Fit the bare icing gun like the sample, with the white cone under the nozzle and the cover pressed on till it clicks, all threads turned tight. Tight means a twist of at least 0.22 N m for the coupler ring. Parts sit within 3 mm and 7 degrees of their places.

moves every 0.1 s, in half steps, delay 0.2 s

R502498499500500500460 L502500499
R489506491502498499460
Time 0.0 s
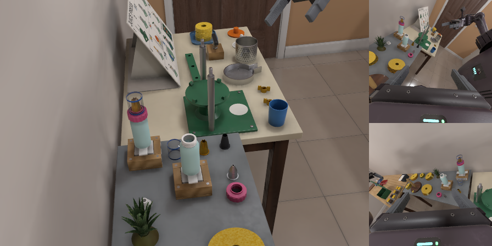C540 R549582432440546435449540576110e659566443 L561576314490550586586461533110e615579209

R466518477506496498460
R443530463510494497500
R426540456511494496460e438502544 L502498499
R420544451514494498460e430500544
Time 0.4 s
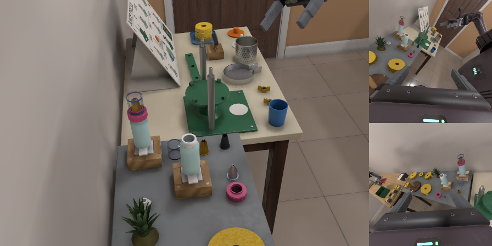C540 R544585429442549435448539576092e656566446 L561576314490550586586461533110e615579209

R418542450514494498472e420490545
R420542449513492496500e407480545
R420544449513492496500e399480539
R418544450514494498500
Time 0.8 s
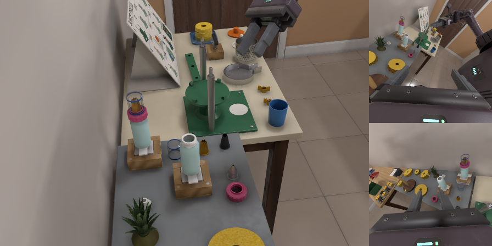C540 R525595418447557437444533576042e641565456 L561576314490550586586461533110e615579209

R416542450514494498500
R418542450513492496500
R418544450513492496500
R420546449516492497500
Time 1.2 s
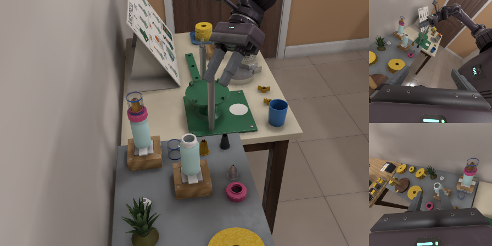C540 R506604407453564440440527576042e617559463 L561576314490550586586461533110e615579209

R422550451516492497500
R425554452516492497500
R427558453518490497500
R430564455522490495500e381484440
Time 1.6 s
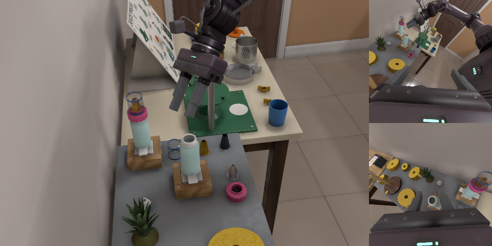C540 R488616396459572444436521574042e590552462 L561576314490550586586461533110e615579209

R436572455523488493500e383486431
R443576459524486495500e393494418
R455586462525486494500e404508410
R466594471529484493500
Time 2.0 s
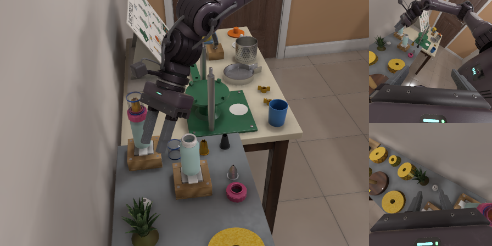C540 R473631386468582453430513570042e565549449 L561576314490550586586461533110e615579209

R480600477531482491500
R493590483527484492500
R503570491522488495500
R508542498514494498500
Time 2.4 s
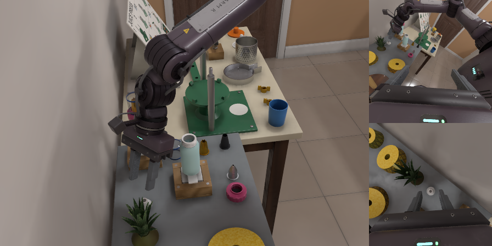C540 R466653380479592468422504562042e546552429 L561576314490550586586461533110e615579209

R506516500
hold
R502498501500500500500
hold
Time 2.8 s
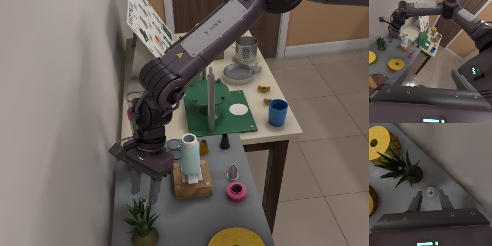C540 R466660379482595475419500559042e541556421 L561576314490550586586461532110e615579209

R500506500
R499516498
R501522498500498500500
R499518498
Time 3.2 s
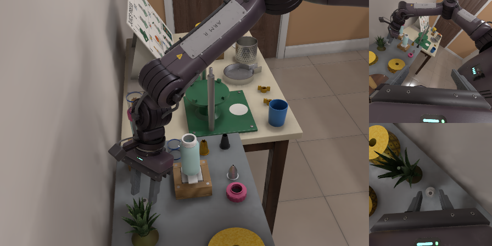C540 R466662379482595475419500559042e541556420 L561576314490550586586461533110e615579209

R499512498
hold
hold
hold
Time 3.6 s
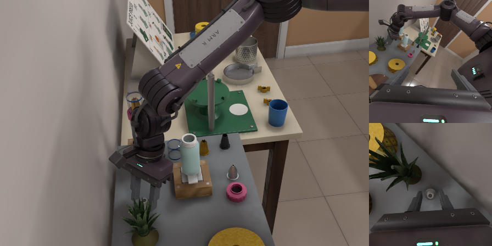C540 R466666379482595475419500558042e540559418 L561576314490550586586461533110e615579209

hold
hold
R504496501
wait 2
R502498501500500500471
hold
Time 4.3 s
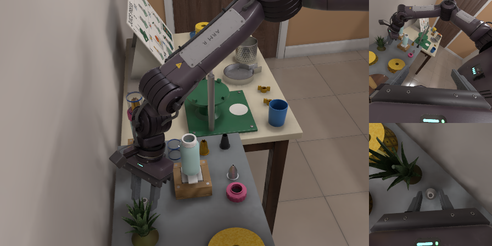C540 R466665379482595475419500558042e540559418 L561576314490550586586461533110e615579209

hold
hold
hold
hold
hold
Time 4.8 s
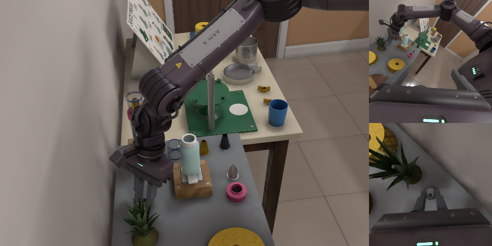C540 R466665379482595475419500558018e540559418 L561576314490550586586461533110e615579209

R504480499
R504452501500500500496
R512426505500502500500
R525410513500504500500
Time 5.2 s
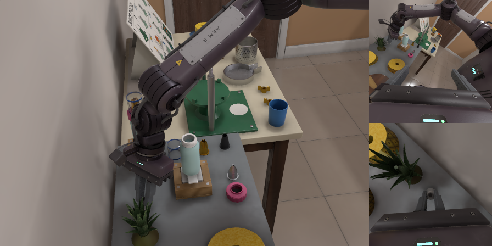C540 R466662379482595475419500558016e541558419 L561576314490550586586461533110e615579209

R535402519500506500500
R542404523500506500500
R550410527499508498500
R555414529499510498500
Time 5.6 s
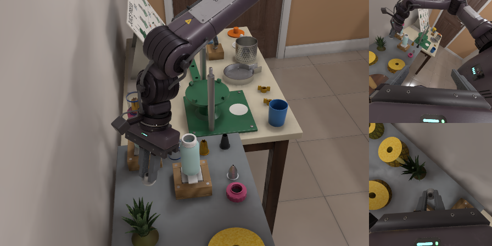C540 R471643382480595476421499561016e546547429 L561576314490550586586461532110e615579209

R561424536500510500500e554468553
R570438544499512498500e561482555
R568464544499512498500
R555492537502510499500
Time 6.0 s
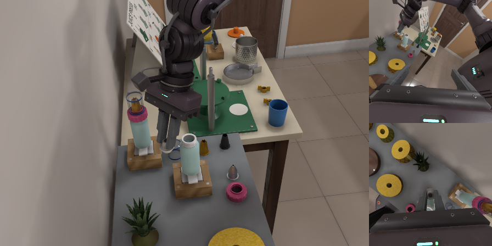C540 R484625389479595477426500567016e558540442 L561576314490550586586461532110e615579209

R535506525502508499500
R516504510
hold
hold
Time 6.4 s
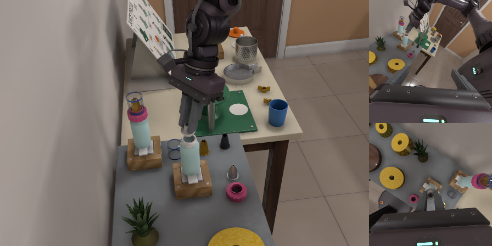C540 R494623396477595479431500572016e569541452 L562576314490550586586461533110e615579209

R502500499
R502510501
R502522501
R502524499
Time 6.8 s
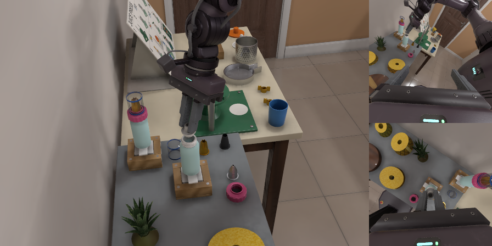C540 R494623396478595479431500572016e569541452 L561576314490550586586461533110e615579209

R501518498
R502508499
hold
hold
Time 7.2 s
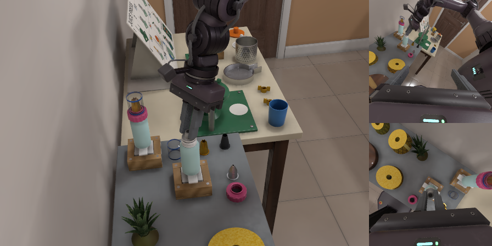C540 R494628396478595479431500572016e569543451 L561576314490550586586461533110e615579209

hold
R502498499500500500528
hold
hold
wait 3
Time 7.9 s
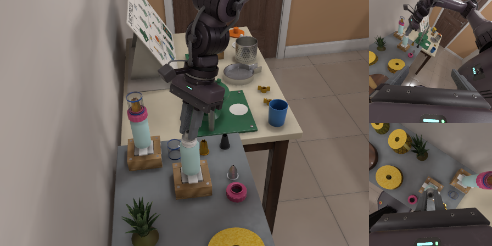C540 R494628396478595479431500572017e569543451 L561576314490550586586461533110e615579209

R504494501
R507472504
R513454509499502502500
R521466521496512507500
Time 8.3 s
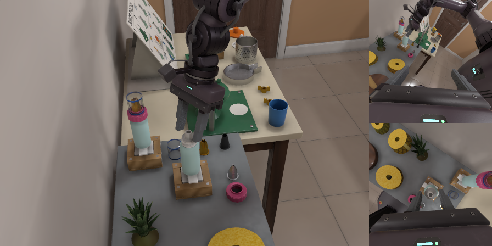C540 R494628396478595479431500572044e569543452 L561576314490550586586461533110e615579209

R528490529494524514500
R528516531491528519500
R524534532491528519500
R521546533491528519500
